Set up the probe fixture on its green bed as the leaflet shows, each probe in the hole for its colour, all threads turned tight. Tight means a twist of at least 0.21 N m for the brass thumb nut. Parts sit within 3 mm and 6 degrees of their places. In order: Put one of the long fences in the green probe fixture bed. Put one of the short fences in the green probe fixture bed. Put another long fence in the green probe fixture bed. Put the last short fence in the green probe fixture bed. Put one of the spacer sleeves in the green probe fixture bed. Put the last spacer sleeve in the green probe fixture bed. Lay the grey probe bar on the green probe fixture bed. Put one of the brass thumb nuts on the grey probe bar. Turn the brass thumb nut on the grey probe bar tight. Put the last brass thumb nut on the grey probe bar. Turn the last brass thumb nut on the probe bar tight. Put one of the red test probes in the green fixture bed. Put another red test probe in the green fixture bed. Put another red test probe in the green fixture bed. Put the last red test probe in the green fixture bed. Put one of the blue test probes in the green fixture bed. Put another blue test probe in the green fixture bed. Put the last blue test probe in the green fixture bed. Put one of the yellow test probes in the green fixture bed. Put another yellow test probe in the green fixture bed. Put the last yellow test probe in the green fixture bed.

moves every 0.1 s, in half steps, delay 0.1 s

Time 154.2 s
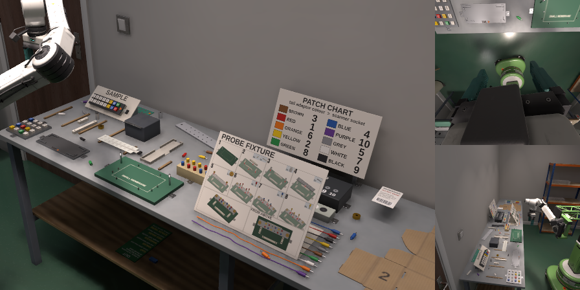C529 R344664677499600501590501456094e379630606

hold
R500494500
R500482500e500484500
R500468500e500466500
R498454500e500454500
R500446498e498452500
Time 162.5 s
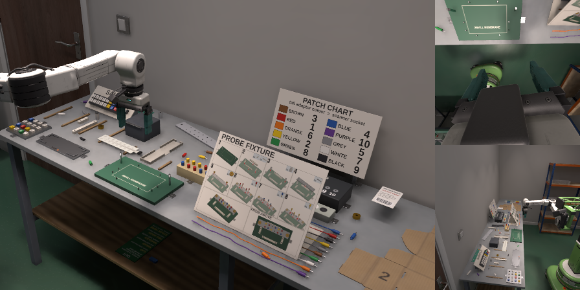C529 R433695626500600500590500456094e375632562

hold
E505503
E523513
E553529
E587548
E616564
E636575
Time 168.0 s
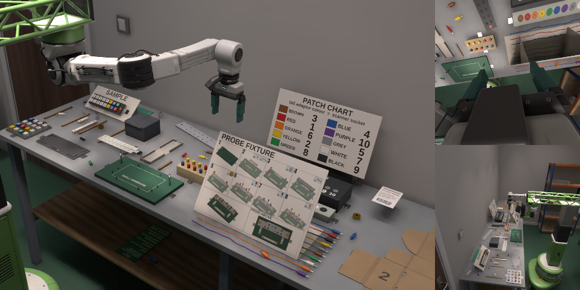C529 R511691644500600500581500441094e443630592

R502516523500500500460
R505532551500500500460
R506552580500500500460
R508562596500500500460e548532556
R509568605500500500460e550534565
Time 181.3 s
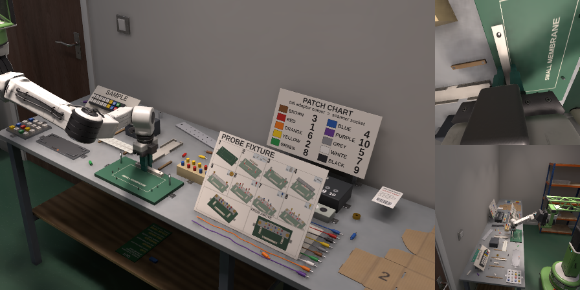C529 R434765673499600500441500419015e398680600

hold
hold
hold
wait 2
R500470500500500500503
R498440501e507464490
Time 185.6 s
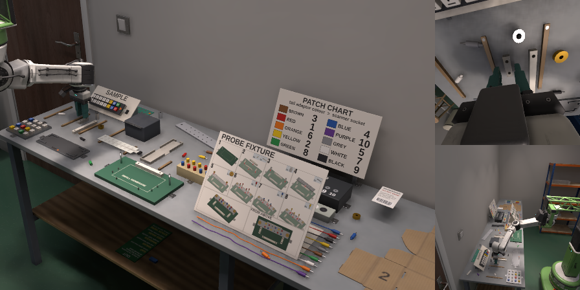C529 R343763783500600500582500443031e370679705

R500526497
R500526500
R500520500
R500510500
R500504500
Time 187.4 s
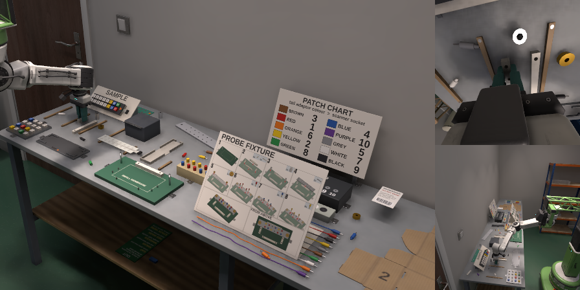C529 R344763783500600500582500443015e370679705

R506392488e539442489
R522404459e559446465
R538432426e577462435
R551468399e583482413
R557490390e579492401
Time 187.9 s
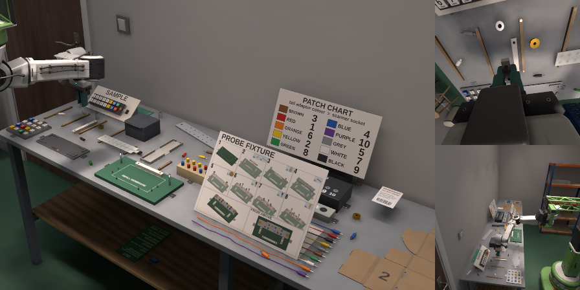C529 R352742766500600500582500443015e387667693

R559500386e571496397
R559502386e562498394
R558502385498502501500e554498390
R557502388e548492385
R557502388e539488383
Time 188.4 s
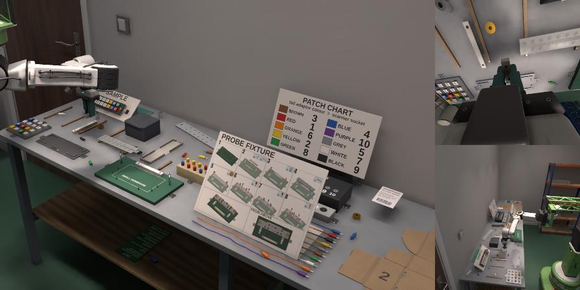C529 R368743737500600500581500442015e403666664

R557500388e531486379
R557500388e523484378
R557500388
R557500388
R557500388
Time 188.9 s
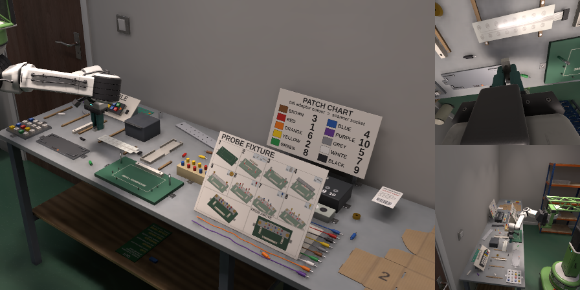C529 R383743707500600500581500442015e408662631

R558500389e487474376
R558498389e479470382
R556500389e472468385
R555504392500502500500e465474392
R551524399e463490411
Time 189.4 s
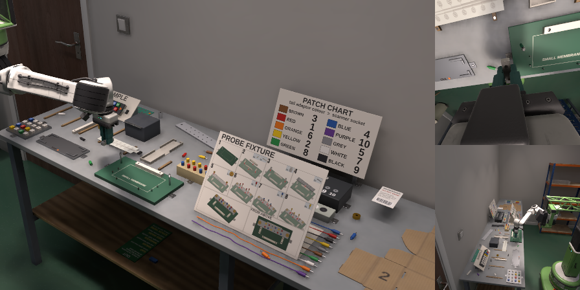C529 R397743681500600500581501442015e402656600

R544546417
R527564451
R510570480
R500558497
R500540500
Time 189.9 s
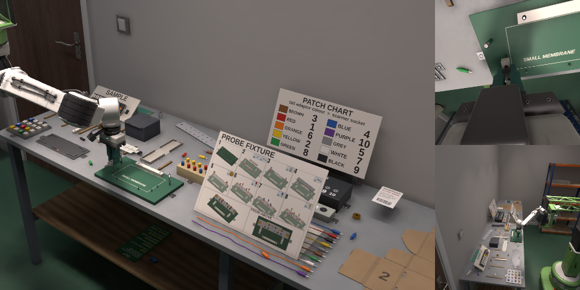C529 R403758669499600500581501441015e397664591

R500520500
hold
hold
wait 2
R501508502
R502516503
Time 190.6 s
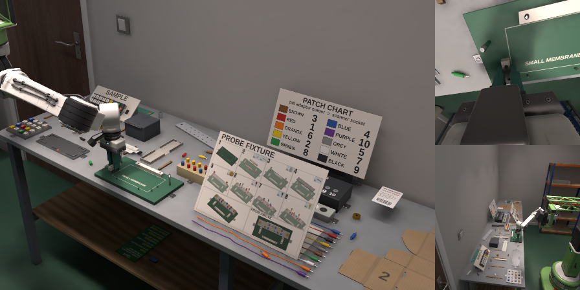C529 R403761669500600500581500441015e397666591

R500520503
R498518501
R500512500
R500504500
hold
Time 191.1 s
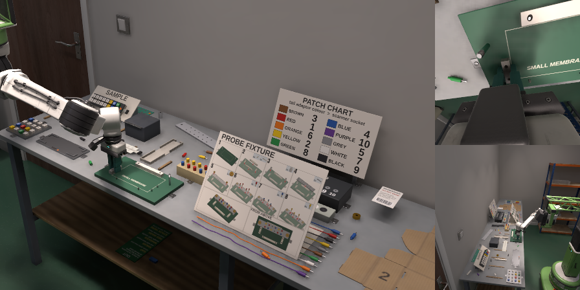C529 R403765669500600500581500441015e397669592

hold
hold
R500500500500500500513
hold
hold
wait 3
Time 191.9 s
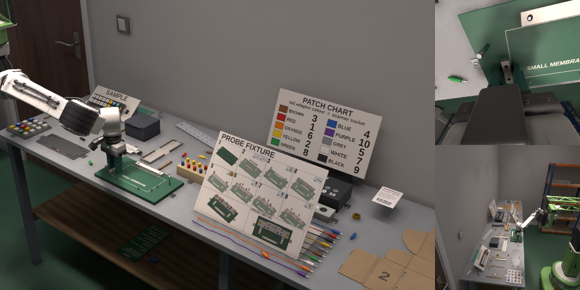C529 R403765669500600500581500441028e397669592

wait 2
R500472500500500500495e506474501
R498442501
R496414505
R488404518
R473422549
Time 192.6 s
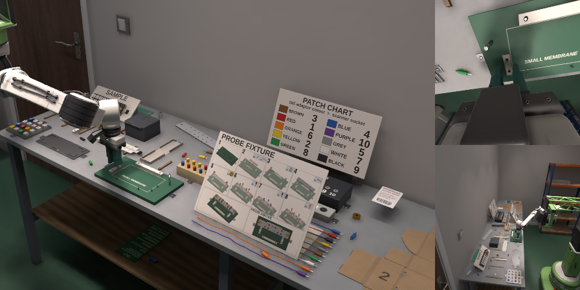C529 R402749671500600500581500441023e398658591

R455456581e534488572
R446482600e539510595
R443494602e534524606
R443500605e528530611
R441500606e521526615
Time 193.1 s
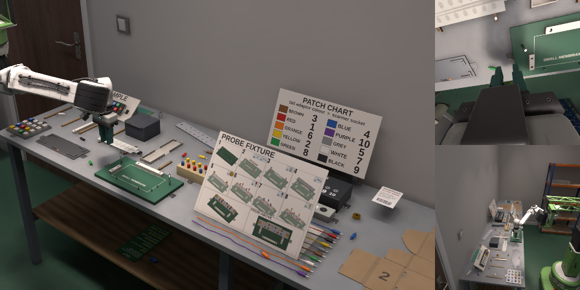C529 R389743696500600500581500441023e407660615

R443500605e514520618
R441500604
R444500604
R443500605
R443498605e480514620
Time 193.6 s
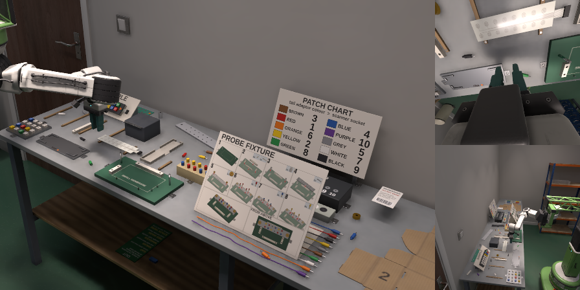C529 R375743721500600500581500441023e407666647

R441498604e474508617
R444498604e467506612
R444500604e459508608
R443500605e451508607
R443502602e445510601
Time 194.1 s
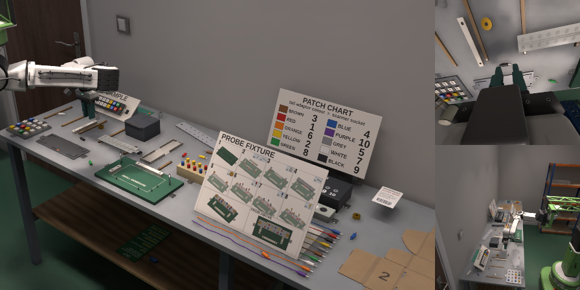C529 R360743749500600500581500441023e397668677

R450526588e445520584
R462552571e448530565
R479568540
R493566515
R500554500
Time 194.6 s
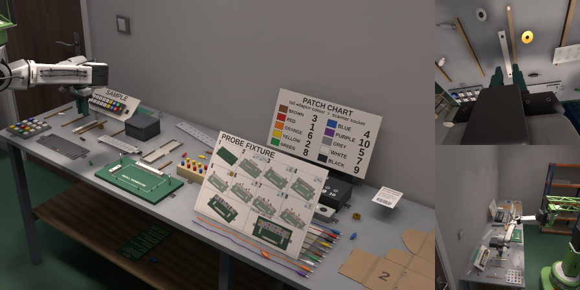C529 R349754767500600499581500441023e385676692

R502536499
R502518499
hold
hold
hold
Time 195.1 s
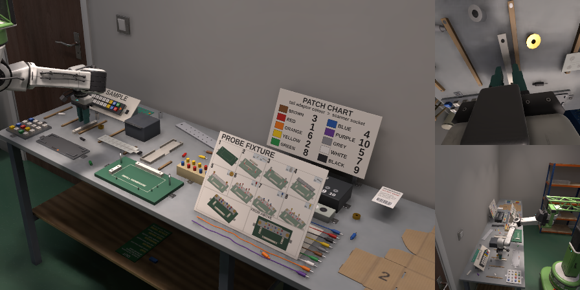C529 R350761767500600500581500441023e384679691

hold
R500502497
R500508497
R500518497
R500526500
R500526500e494508505
R500522500
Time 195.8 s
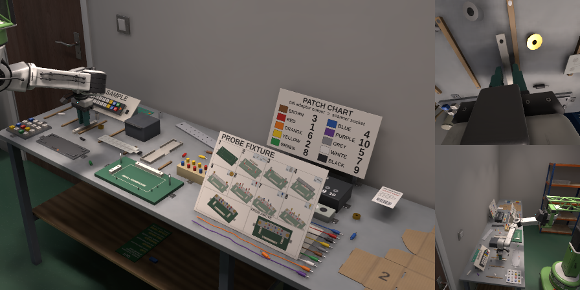C529 R350765766500600500581500441023e383681691

R500512500
hold
hold
R500500500500500500484
hold
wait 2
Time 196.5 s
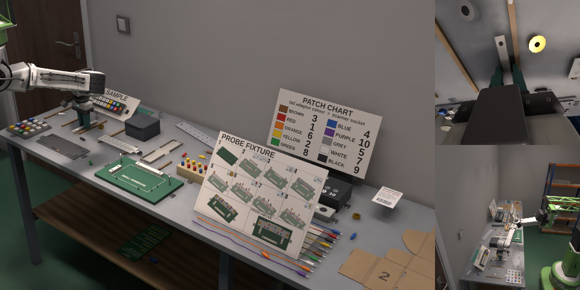C529 R350767766500600500581500441018e383682691

hold
hold
hold
hold
R499472498
R499442498
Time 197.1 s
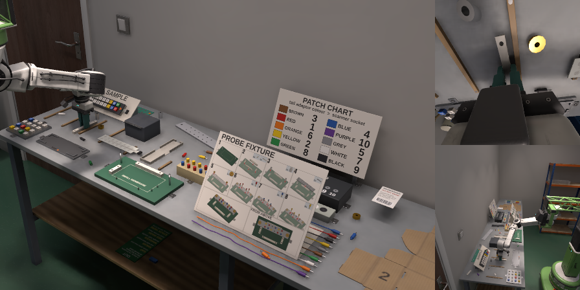C529 R350764766500600500581500441015e384681691

R502408499e522450496
R507392493499496498500e527436493
R522402465500486500500e543440467
R537430432498474501500e555452439
R554462407498466501500e560470412
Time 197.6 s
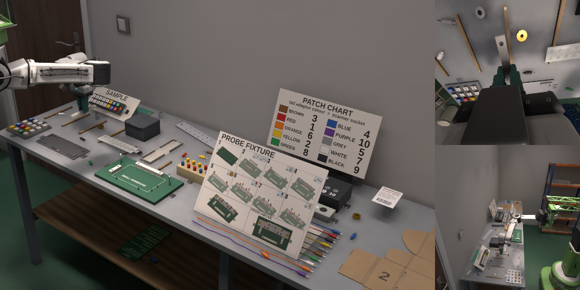C529 R354743759500600500586500450015e393667684

R559486396500462500500e556480400
R561500390500460500500e551484392
R562500391499458498500e544480387
R562500391497460500500e536476388
R561500392498460501500e527474387
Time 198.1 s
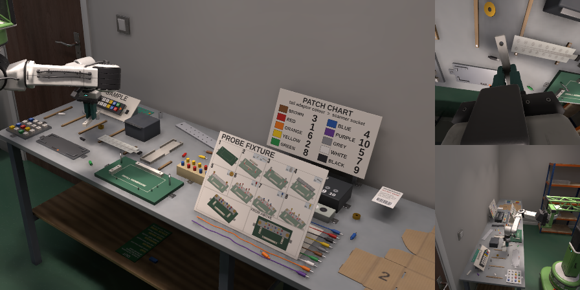C529 R370741731500600500599500484015e406662655

R561500392498460501500e519474386
R561500392500460500500e510472384
R561500392500460500500e503466384
R562500391499460498500e496464387
R561500392499460498500e488462391
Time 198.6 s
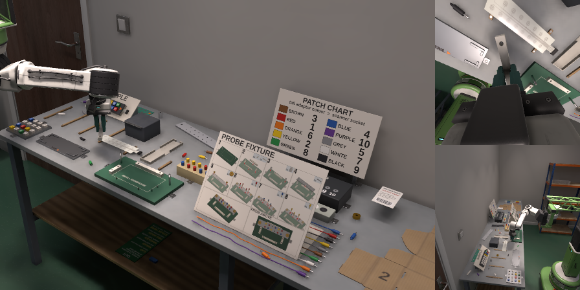C529 R386741703500600500598500521015e409654624

R561498392500458500500e479456392
R561498392498458501500
R561498392498460501500
R562498394500460500500
R561500392499460498500e461458418
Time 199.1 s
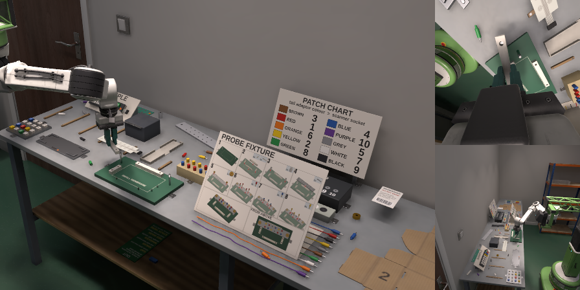C529 R403741674500600500584500555015e401643597

R561500392499460498500e460456430
R560504395499460498500
R554526404500464500500
R544548421500470500500
R526564454500482500500
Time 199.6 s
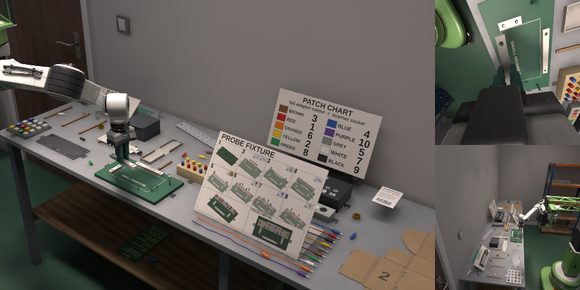C529 R417746648500600500561500579015e392639582

R510568483499492498500
R502556499
R501538502
R498518501
hold
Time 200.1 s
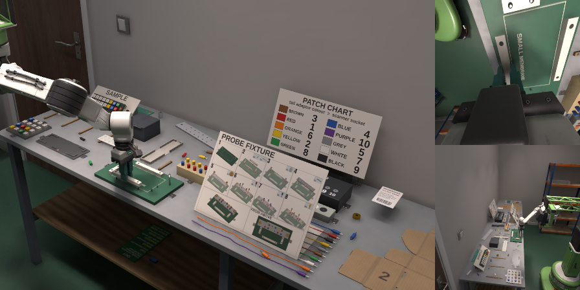C529 R419759646500600499559500581015e393649582

R500498500
hold
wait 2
R501510502
R501520502
R501524502
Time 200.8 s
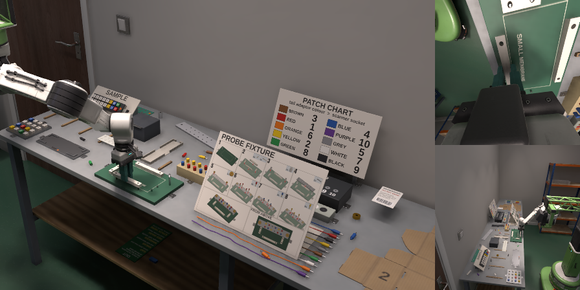C529 R419762646500600499559500581015e393651583

R500520500e499524498
Re498518497
hold
R500500500
hold
R500500500501500502513
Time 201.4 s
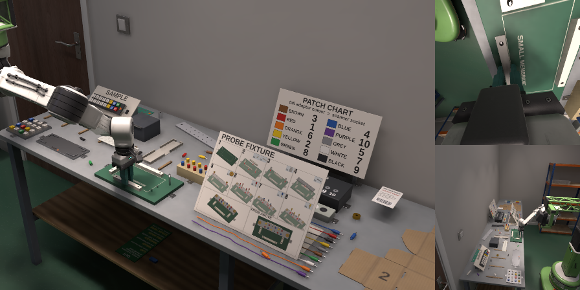C529 R419764646500600499559500581015e393654582

hold
hold
hold
hold
hold
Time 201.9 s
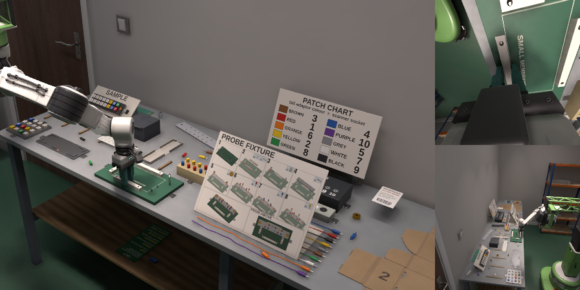C529 R419764646500600500559500581028e393654582

hold
hold
R500476500
R500450500
R500426500
R497416500
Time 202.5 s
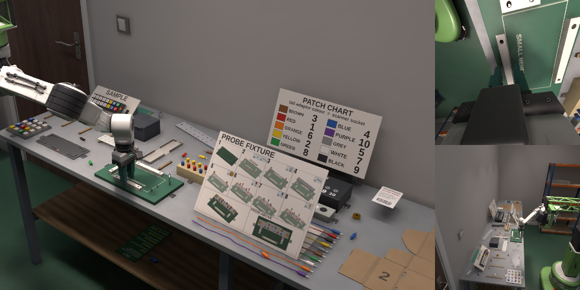C529 R419757646500600500559500581028e392647581

R499428498
R499450498
R500476500
hold
R500500500
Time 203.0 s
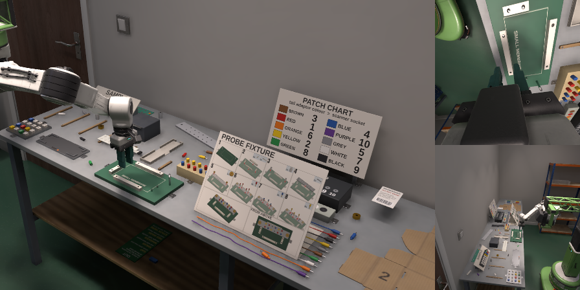C529 R419743646500600500559500581028e390638580

hold
hold
B504504500
B510511500
B517519500
B524525500
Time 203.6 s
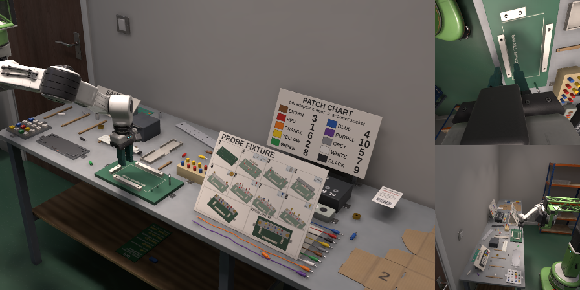C529 R418743652500600500559500581028e389638586

B530531499
B535536499
B538539499
B539541500
R500498500 B539542500
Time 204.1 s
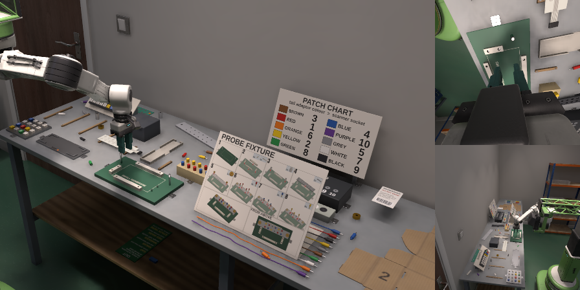C529 R412743682500600500559500581028e384638612

B539541499
B537538499
B533534500
B527529500
B522523499
